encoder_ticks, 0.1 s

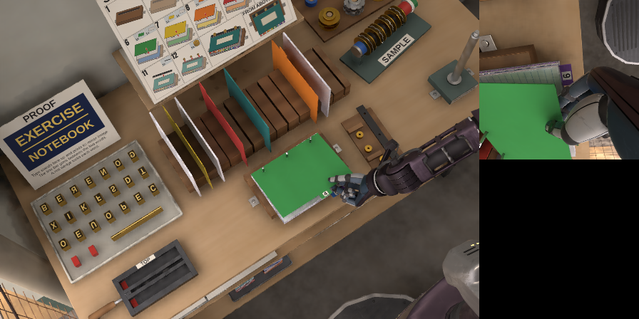R joints 76 61 -117 126 23 -36 -109, 439 -128 76, 81 52 -25, -30 -1 -96, 1, tips 12 31 104, 20 44 106, 5 45 105, -8 35 47, -18 35 43. Torso joints 688. Base. Camera 140 264 1413, 34 -18 -92, -64 -76 -9
2908,2744,722,3486,2307,1641,806,1,12,31,104,20,44,106,5,45,105,-8,35,47,-18,35,43,688,0,0,2048

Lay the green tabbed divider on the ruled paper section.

2910,2749,722,3497,2307,1635,807,15,13,24,104,20,54,105,5,52,106,-8,34,52,-17,32,46,688,0,0,2048
